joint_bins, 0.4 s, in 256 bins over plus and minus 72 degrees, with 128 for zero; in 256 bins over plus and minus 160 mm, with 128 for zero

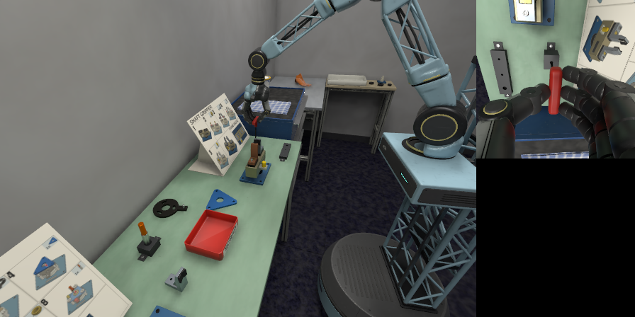R joints 27 29 14 99 -14 48 2, 721 -207 1067, 7 -8 -99, 99 -13 8, 12, tips 0 -19 175, 30 17 178, 0 16 177, -30 16 178. Torso joints 530. Camera 573 858 1511, 19 -82 -53, -98 -20 -4

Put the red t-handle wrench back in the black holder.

128 129 128 129 128 127 128 0 128 128 128 128 128 128 128 128 128 128 128 128 128
